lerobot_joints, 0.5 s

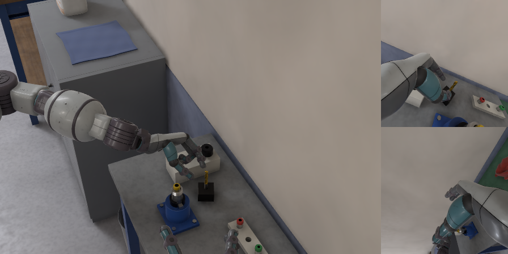R joints 73 60 -12 128 75 -41 123, 690 -182 362, 23 96 17, 92 -16 -35, 119, tips 21 -14 152, 30 130 154, 6 130 155. L joints 118 66 -86 115 39 -44 122, 835 232 97, 43 -66 -62, -84 -55 0, 21, tips 22 -29 153, 23 -87 155, 9 -54 93. Torso joints 293. Base. Camera 491 -685 1123, 25 71 -66, 94 -34 0
{"right_j1.pos": 72.5, "right_j2.pos": 60.3, "right_j3.pos": -12.4, "right_j4.pos": 128.4, "right_j5.pos": 74.8, "right_j6.pos": -41.2, "right_j7.pos": 123.1, "right_grip.pos": 100, "right_thumb_x.pos": 21.3, "right_thumb_y.pos": -13.6, "right_thumb_z.pos": 151.9, "right_index_x.pos": 30.0, "right_index_y.pos": 129.6, "right_index_z.pos": 153.6, "right_middle_x.pos": 5.7, "right_middle_y.pos": 130.3, "right_middle_z.pos": 154.5, "left_j1.pos": 118.0, "left_j2.pos": 66.3, "left_j3.pos": -86.4, "left_j4.pos": 115.3, "left_j5.pos": 39.2, "left_j6.pos": -44.1, "left_j7.pos": 121.9, "left_grip.pos": 18, "left_thumb_x.pos": 21.7, "left_thumb_y.pos": -29.2, "left_thumb_z.pos": 153.1, "left_index_x.pos": 22.6, "left_index_y.pos": -86.8, "left_index_z.pos": 155.0, "left_middle_x.pos": 8.8, "left_middle_y.pos": -54.2, "left_middle_z.pos": 93.0, "t1.pos": 293.4, "forward.pos": 0.0, "left.pos": 0.0, "turn_left.pos": 0.0}

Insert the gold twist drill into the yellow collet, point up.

{"right_j1.pos": 72.6, "right_j2.pos": 60.3, "right_j3.pos": -12.4, "right_j4.pos": 128.3, "right_j5.pos": 74.8, "right_j6.pos": -41.2, "right_j7.pos": 123.1, "right_grip.pos": 100, "right_thumb_x.pos": 21.2, "right_thumb_y.pos": -13.5, "right_thumb_z.pos": 151.9, "right_index_x.pos": 30.0, "right_index_y.pos": 129.5, "right_index_z.pos": 153.6, "right_middle_x.pos": 5.7, "right_middle_y.pos": 130.2, "right_middle_z.pos": 154.5, "left_j1.pos": 116.2, "left_j2.pos": 62.4, "left_j3.pos": -86.7, "left_j4.pos": 113.2, "left_j5.pos": 35.0, "left_j6.pos": -44.7, "left_j7.pos": 125.1, "left_grip.pos": 7, "left_thumb_x.pos": 21.3, "left_thumb_y.pos": -36.8, "left_thumb_z.pos": 153.1, "left_index_x.pos": 23.9, "left_index_y.pos": -75.3, "left_index_z.pos": 155.1, "left_middle_x.pos": 8.8, "left_middle_y.pos": -54.1, "left_middle_z.pos": 93.1, "t1.pos": 292.6, "forward.pos": 0.0, "left.pos": 0.0, "turn_left.pos": 0.0}
